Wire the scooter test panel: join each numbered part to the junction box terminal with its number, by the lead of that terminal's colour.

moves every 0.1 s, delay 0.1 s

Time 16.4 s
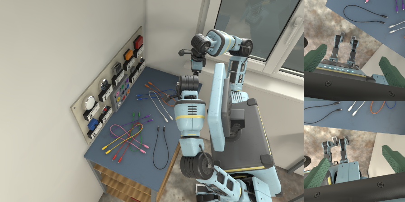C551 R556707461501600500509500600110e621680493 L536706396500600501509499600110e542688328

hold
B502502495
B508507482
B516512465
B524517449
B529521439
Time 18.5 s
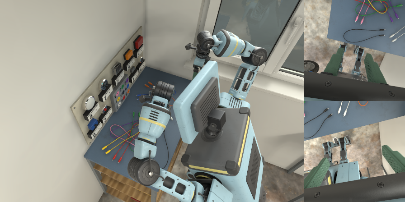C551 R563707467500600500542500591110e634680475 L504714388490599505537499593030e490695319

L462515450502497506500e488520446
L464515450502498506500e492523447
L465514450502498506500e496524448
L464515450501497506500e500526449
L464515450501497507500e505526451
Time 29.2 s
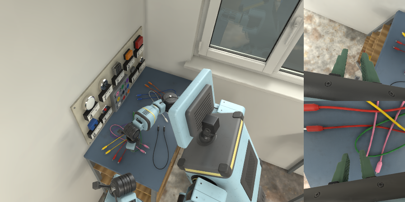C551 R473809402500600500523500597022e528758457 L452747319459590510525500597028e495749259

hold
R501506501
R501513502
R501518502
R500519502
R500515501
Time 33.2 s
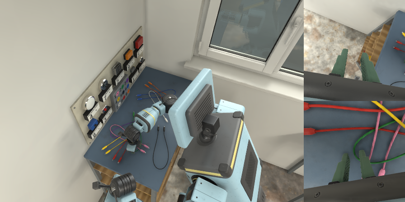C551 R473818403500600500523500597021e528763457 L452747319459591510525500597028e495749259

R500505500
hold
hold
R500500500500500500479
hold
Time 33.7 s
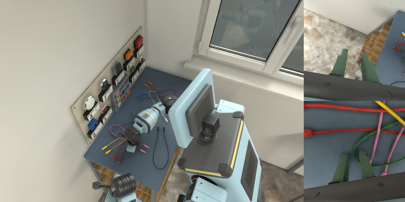C551 R473819403500600500523500597013e528763457 L452747319459591510525500597028e495749259

hold
hold
hold
hold
R500488500
R500474500
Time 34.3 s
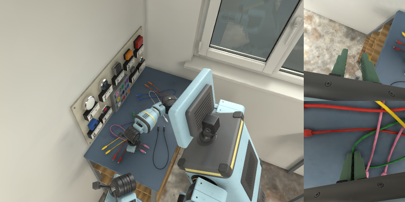C551 R473817403500600500523500597003e528763458 L452747319459591510525500597028e495749259

R500460501e500476501
R500450503500500501500e502470504
R501444505500500503500e503468505
R501443507500500504500
R500442508500500505500
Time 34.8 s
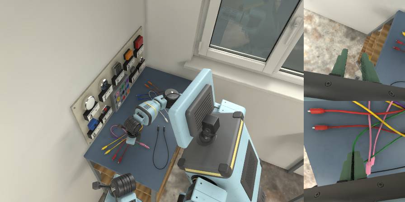C551 R473790405495600500523501597003e529747460 L452747319459590510525500597028e495749259

R500445508499500505500
R501444509499500506500
R501443510500500506500e509470503
R501443510500500506500e510468501
R500444510499500506500e510469499
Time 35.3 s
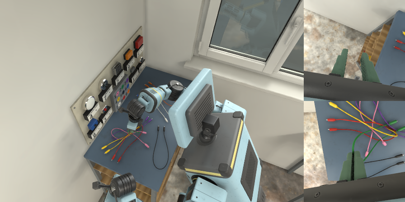C551 R474760410485599499522504597003e534732462 L452747318459591510525500597028e495749259

R500443510499500506500
R501443510500500506500
R500443510500500507500
R500445510500500507500
R500448510500500507500
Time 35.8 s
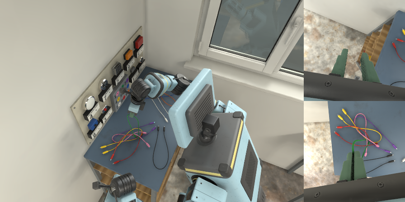C551 R474729416473596498521508597003e539717458 L452747318459591510525500597028e495749259

R501454509500500506500e512475489
R501465507499500504500e510480490
R500475505499500503500e507486492
R499488503
hold
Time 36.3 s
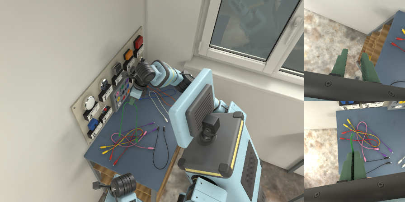C551 R474712419466594496520511597003e544708453 L452747318459590510525500597028e495749259

R500500500
hold
hold
hold
hold
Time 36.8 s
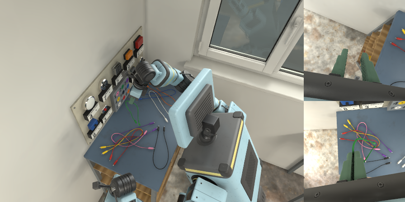C551 R474712419466594497520511597003e544708453 L452747318459591510525500597028e495749259

hold
hold
hold
hold
hold
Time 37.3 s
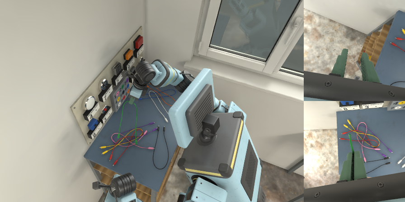C551 R474712419466594497520511597003e544708453 L452747318459591510525500597028e495749259

hold
hold
hold
hold
hold
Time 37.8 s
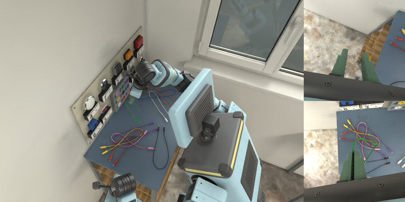C551 R474712419466594497521511597003e544708453 L452747318459591510525500597028e495749259

hold
hold
hold
hold
hold
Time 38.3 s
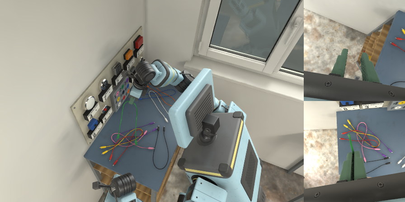C551 R474712419466594497520511597003e544708453 L452747318459591510525500597028e495749259

R500504518502497499500
R501507536504493498500
R502509547504490497500
R502510549505489496500
R502511554507489496500
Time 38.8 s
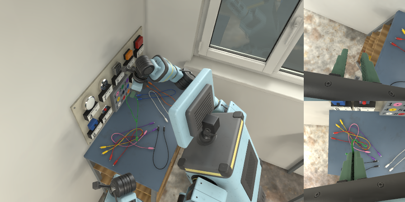C551 R474716437471596498508504600003e545711463 L452747319459591510525500597028e495749259

R502512558507488496500e510507524
R503512560507488497500
R503512561507488497500
R502513561508488497500
R502513560508488498500
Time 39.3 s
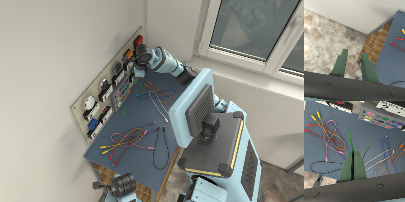C551 R476723470476597504485492598003e549715475 L452747319459590510525500597028e495749259

R502511555507489499500
R502511550507490499500
R503514539506491499500
R503519530505491499500e509509517
R505527518504492499500e513515524
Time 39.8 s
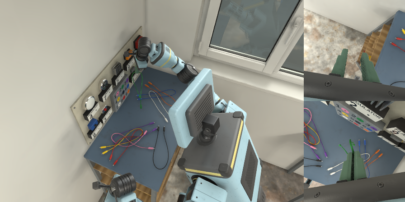C551 R477730494477597511466482592003e553720483 L452747318459591510525500597028e495749259

R508534507502493499500e515521528
R513542495501494498500
R518547485500495498500
R523550477499495498500e526523528
R528555472498496496500e527520524
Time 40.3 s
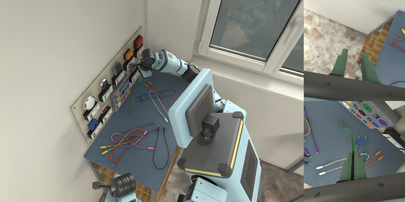C551 R485754491479597511455480587003e565734499 L452747319459591510525500597028e495749259

R533554467498496495500
R536552464498497495500
R538548461497498495500
R540547460497498495500e515519510
R540546460497498495500e513515508
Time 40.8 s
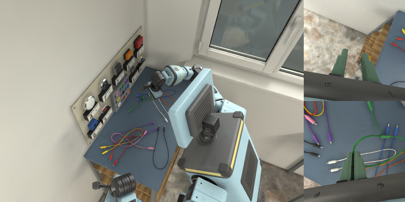C551 R505781471486599507449487585003e576746508 L452747318459591510525500597028e495749259

R540546460497499495500
R540547460497499494500
R540547461497498494500
R536543464498498495500
R532538468498499496500
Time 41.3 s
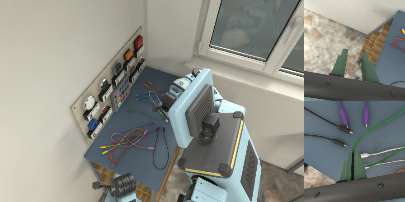C551 R526806451495600503446495584003e577756509 L452747319459591510525500597028e495749259

R527531473498499496500e493513497
R521525479498499497500
R515518485
R510512490499500499515
R504505496
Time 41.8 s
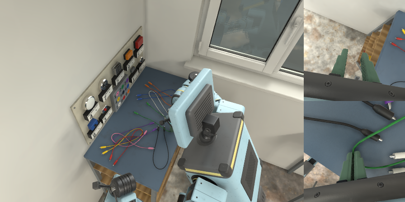C551 R537818440499600500445500584009e574762508 L452747319459591510525500597028e495749259

hold
R500500500
R500498500
R500490500
R500479500
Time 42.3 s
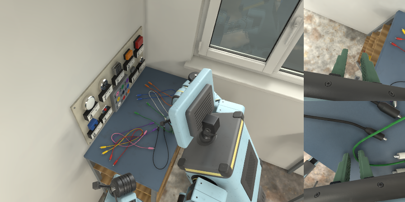C551 R537817440500600500445500584018e574761508 L452747319459591510525500597028e495749259

R500467500
R500459500
R500454499e498472498
R501454499e498472497
R501459500e499476497 Le499502501
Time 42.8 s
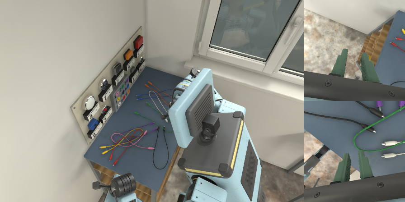C551 R537795440499600500445500584018e574749507 L452747318459591510525500597028e495749259

R500467500e499483497
R500481500e500488498
R500494500e500496499
hold
hold
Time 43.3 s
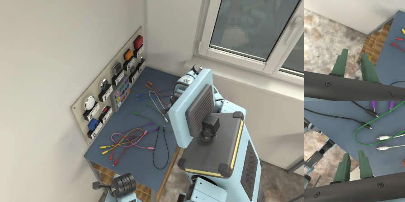C551 R538786440500600500445500584018e574744507 L452747318459591510525500597028e495749259

R501495513500495500511
R502490527500489500500
R504485541500484500500
R505482550501480500500
R506480556501478500500e543503510
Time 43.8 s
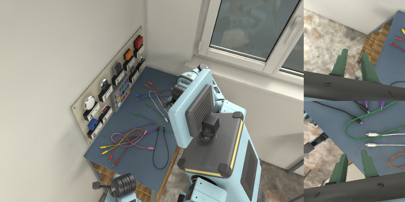C551 R539780456500600500428500569029e588746512 L452747319459590510525500597028e495749259

R506479558501476500500e542502508
R507479560501476500500
R506481559501476500500
R506484559501475500500e528500501
R506486560501473500493e524494499
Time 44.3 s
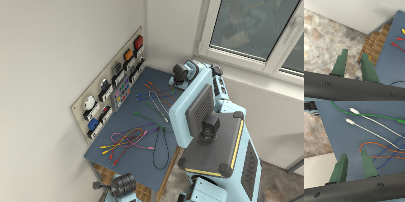C551 R542769488500600499405500531029e607748514 L452747318459591510525500597028e495749259

R506490562501472500500e521492498
R506495562502471500500e517493498
R506503561502469500500
R506512559502467500500
R505527553501467500500
